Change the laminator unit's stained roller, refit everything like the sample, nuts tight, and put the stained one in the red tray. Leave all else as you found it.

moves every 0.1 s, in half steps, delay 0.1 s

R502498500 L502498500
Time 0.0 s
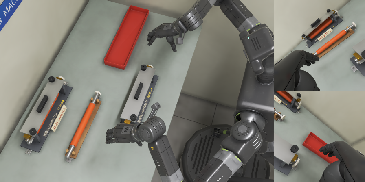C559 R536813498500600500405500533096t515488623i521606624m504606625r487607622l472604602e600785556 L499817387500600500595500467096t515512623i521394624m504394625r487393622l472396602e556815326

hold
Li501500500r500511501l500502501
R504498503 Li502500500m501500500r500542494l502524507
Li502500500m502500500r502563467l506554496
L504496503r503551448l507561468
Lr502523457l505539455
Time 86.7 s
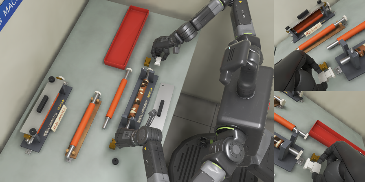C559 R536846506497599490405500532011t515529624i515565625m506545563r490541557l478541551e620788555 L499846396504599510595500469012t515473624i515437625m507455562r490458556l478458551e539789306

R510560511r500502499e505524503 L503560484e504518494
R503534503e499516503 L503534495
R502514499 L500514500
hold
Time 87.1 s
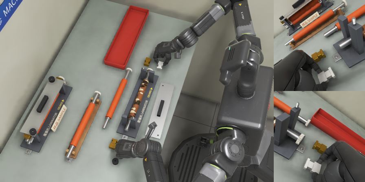C559 R538860509497599490405500532011t515529624i515565625m506545563r490543556l478542550e623793556 L500860391504599510595499469012t515473624i515437625m507455562r490457556l478458551e541794304

R502498499 L502498499
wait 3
R500500500t500507498i501493498 L500500500t500493498i501507498
Rt500501500i500499500 Lt501500500i500501500
Rt500499500i500501500 Lt500501500i500499500
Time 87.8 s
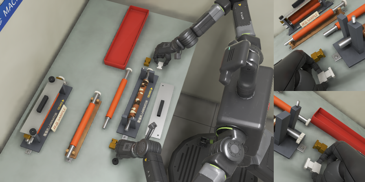C559 R538860509497599490405500532012t515528624i515565625m506545563r490543555l478542550e623793556 L499860392504599510595500469013t515474624i515437625m507455562r490457556l478458551e541794304

R502498499t500499500i500502500 L502498499t500501500i500498500
R502496499t500498500i500502500 L502496499t500502500i500497500
R500490500t500497500i500503500 L500490500t500502500i500497500
R500468500500498500500t500491500i500508500m500499504r500498504l501498502 L500474500t500506500i500492500m500501504r500502504l500501503
R499442498t500490500i500509500m500499506l501498505 L499458498t500504500m500502507
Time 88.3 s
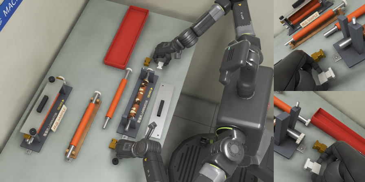C559 R538859509497599490405500532017t514525624i515569625m506545563r490543556l478542550e623793556 L499859392504599510595499469018t515476624i515433625m507455562r490457556l478458551e541794304

R497416491502500499500m500500506r500498507 L489452497m499501508r500502507l501502506
R494404481m500500506r500500504l499501504 L472456497m499501507r500500504l500501503
R484406465504500499500m500500506r500500504l500499504 L445462493m500500505r500500504l501502503
R475416449r500500502l501499504e441438481 L425468491m500500502l501501503e485480511
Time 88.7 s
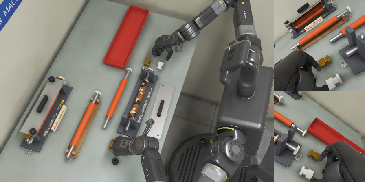C559 R537842507497600491405500532029t514516624i515577625m506544571r490541562l478540556e623789556 L495850391504599510595500469023t515480624i515427625m506457572r490459562l478460556e542792303

R466434429504500499500r500500502l501499503e417428473 L414476488m500499502r500500502e482480516
R460452416504500499500r500500502e400426459 L412480487r500500502l500500502e482482521
R457474407506500498500 L411486485m500500501
R456490405r500499501 L410488488r500501501
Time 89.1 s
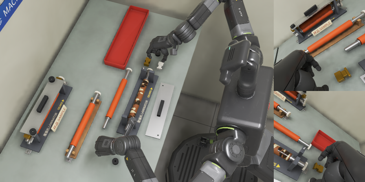C559 R530830492498600494405500532030t514516624i515577625m506544574r490541565l479539559e607775550 L478846389504599510595499469024t515480624i515427625m506456574r490459565l479461559e538789307

R456506405504500499500 L410490490
R455514408504500499500 L412492489
R458524411504500499500e401482423 L412494489e468492536
R460532412504500501500 L412498489e467496540
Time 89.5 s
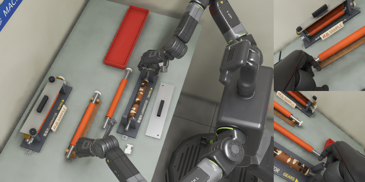C559 R520832473500600497405500532030t514516624i515577625m506544574r490540566l479539560e584767537 L459845386505599510595499469024t515480624i515427625m506457574r490460566l479461559e532787313

R462544416 L414502488e463500546
R464550423502500499500 L421508490e463510546
R474550446 L439512495e472512537
R485544467 L461514496e483510525
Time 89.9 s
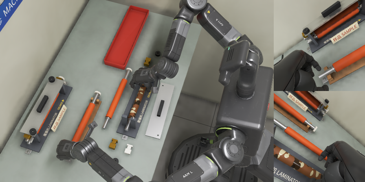C559 R512841456501600500405500532030t514516624i515577625m506544574r490540566l479539560e566768521 L441846384504599510595499469024t515480624i515427625m506457574r490460566l479461559e525787322

R496526487 L484508497
R503508495 L498500501
hold
hold
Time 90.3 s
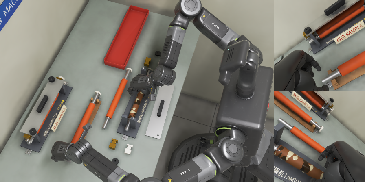C559 R511846453500600500405500532030t514516624i515577625m506544574r490540566l479539560e561771516 L438848384504599510595499469024t515480624i515427625m506457574r490460566l479461559e522788325

hold
hold
hold
R501498504 L503496503
hold
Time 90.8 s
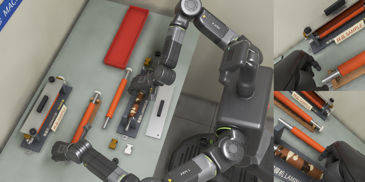C559 R511846453500600500405500532030t514516624i515577625m506544574r490540566l479539560e561771516 L438848383504599510595499469024t515480624i515427625m506457574r490460566l479461559e522788325

hold
hold
R505512503500498500500t500503500i500498500
R505524503t500505500i500495500
R504528501
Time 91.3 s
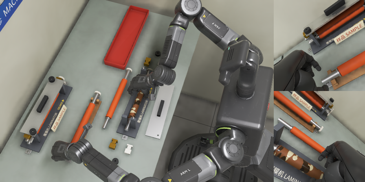C559 R511847454500600500405500531029t514516624i515577625m506544574r490540566l479539560e561771516 L438848384504599510595500469024t515480624i515427625m506457574r490460566l479461559e522788325

R503522501t500505500i500495500
R503514501t500504500i500496500
R503506501t500504500i500496500
R503502501t500504500i500496500
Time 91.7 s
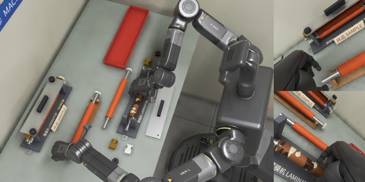C559 R511852454500600500405500531020t515522624i515571625m506544574r490540566l479539560e560774516 L438848384504599510595499469024t515480624i515427625m506457574r490460566l479461559e522788325

Rt500504500i500495500
Rt500505500i500495500
Rt501500500i500495500
Rt500504499i500497499
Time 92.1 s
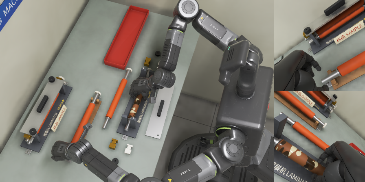C559 R511853454500600500405500531014t515526625i515567625m506544574r490540566l479539560e560775516 L438848384504599510595500469024t515480624i515427625m506457574r490460566l479461559e522788325

Rt501512497i501489497m500500498r500500498l500500498
Rt502520494i503483494m500500497r500500497
Rt502522493i503480493m500500497r500500497l501500497
R502494499t502522493i503480493m500500497r500500497
R502480499m500500497r500500497l501501497
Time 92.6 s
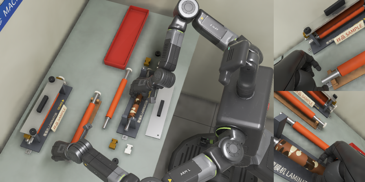C559 R511853454500600500405500531012t515528624i516565625m506544571r490540563l479539557e560775516 L438848384504599510595499469024t515480624i515427625m506457574r490460566l479461559e522788325

R503458501501500502500m500500497r500500497
R503440501m500500497r500500497l500500498
R503434501m500500497r500501497l500500498
R501426502500500500500
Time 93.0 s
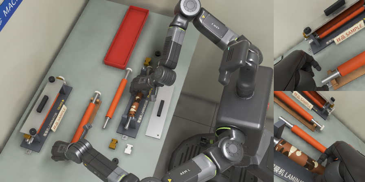C559 R511847454500600500405500531012t515528624i515565625m506544568r490540560l479540554e561771516 L438848384504599510595499469024t515480624i515427625m506457574r490460566l479461559e522788325

R501418504m500500497r500501498l500501498
R500410513
R497406530
R492414559m500501498r499501499l500501499
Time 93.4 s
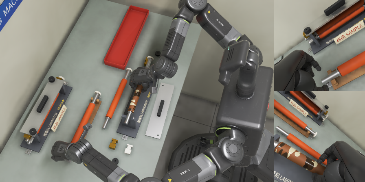C559 R511831454500600500405500531012t515528624i515565625m506544564r490541557l479540552e566764518 L438848384504599510595499469024t515480624i515427625m506457574r490460566l479461559e522788325

R488432586e555488551
R487456601e557502559
R484476611e554518560
R484492613e548530558
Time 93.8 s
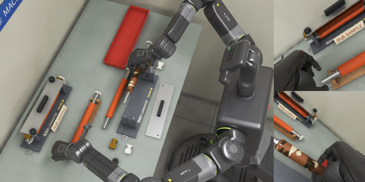C559 R508817470500600500405500531012t515528624i515565625m506545562r490542556l478541551e577761528 L438848384504599510595500469024t515480624i515427625m506457574r490460566l479461559e522788325

R483504615e547534554
R483514615e546536550
R485520614e540540544
R484526613e535538537
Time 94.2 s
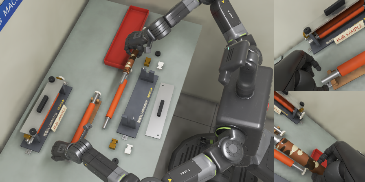C559 R504818493500600500405500531012t515528624i515565625m506545562r490542556l478541551e587768539 L438848384504599510595499469024t515480624i515427625m506457574r490460566l479461559e522789325

R486530610e533534531
R485534608
R484536606
R484542606
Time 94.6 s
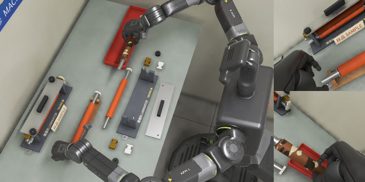C559 R501825516500600500405500531012t515528624i515565625m506545562r490542556l478541551e594775546 L438848384504599510595500469024t515480624i515427625m506457574r490460566l479461559e522788325

R486544604
R486548599
R485554595
R488554584
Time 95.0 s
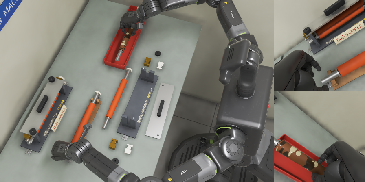C559 R497835537500600500405500531012t515528624i515565625m506545562r490542556l478541551e597783550 L438848384504599510595499469024t515480624i515427625m506457574r490460566l479461559e522788325

R493552561
R497536535
R500516513
hold
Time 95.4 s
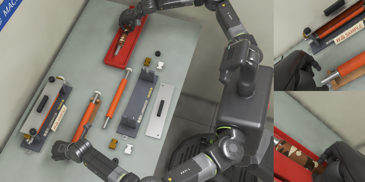C559 R495846551500600500405500531012t515528624i515565625m506545562r490542556l478541551e597789551 L438848384504599510595499469024t515480624i515427625m506457574r490460566l479461559e522788325

hold
hold
hold
hold
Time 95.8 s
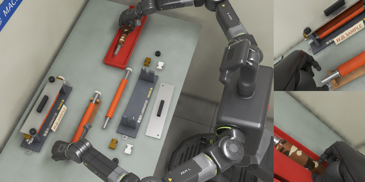C559 R495847551500600500405500531012t515528624i515565625m506545562r490542556l478541551e597789551 L438848384504599510595500469024t515480624i515427625m506457574r490460566l479461559e522788325

R501494496
hold
hold
hold
